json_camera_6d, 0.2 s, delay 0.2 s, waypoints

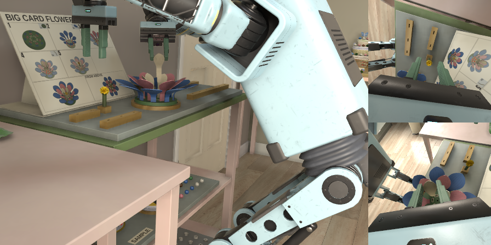R -76 -204 1212, 7 86 -50, -99 1 -12, 33. L -237 -184 1050, -5 97 25, -89 -16 43, 42. Base. Camera 1085, 5 -97 -25
{"right": {"position": [-0.076, -0.204, 1.212], "rotation": [0.100, -0.506, -0.857, -0.992, 0.012, -0.123], "gripper": 0.033}, "left": {"position": [-0.237, -0.184, 1.050], "rotation": [-0.454, 0.201, -0.868, -0.889, -0.158, 0.429], "gripper": 0.042}, "base": [0.000, 0.000, 0.000]}

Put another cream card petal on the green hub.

{"right": {"position": [-0.079, -0.168, 1.218], "rotation": [0.153, -0.508, -0.847, -0.986, -0.026, -0.162], "gripper": 0.030}, "left": {"position": [-0.237, -0.184, 1.050], "rotation": [-0.454, 0.204, -0.867, -0.889, -0.159, 0.429], "gripper": 0.042}, "base": [0.001, 0.000, 0.000]}
